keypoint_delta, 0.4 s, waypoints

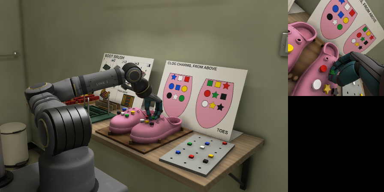R 45 334 997, 1 100 1, 86 -1 51, 8, tips 12 27 104, 20 48 104, 6 46 104. Base. Camera 420, 1 24 97, 100 -3 0

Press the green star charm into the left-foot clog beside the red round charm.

R502486500495501497502501501t500499500i500502500m500502500 B500500500
